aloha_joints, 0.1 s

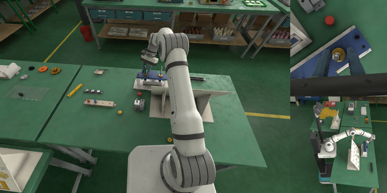R joints -5 58 63 18 80 36, 675 121 136, -35 28 -89, 62 79 0, 31. Torso joints 591. Base. Head -2 53. Camera -2 148 764, 60 -2 -80, -4 -100 0
[-0.084, 1.008, 1.099, 0.320, 1.394, 0.634, 0.29, 0.591, 0.000, 0.000, 0.000, -0.036, 0.932]

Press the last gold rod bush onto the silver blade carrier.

[-0.087, 0.993, 1.108, 0.321, 1.400, 0.639, 0.29, 0.591, 0.000, 0.000, 0.000, -0.034, 0.932]
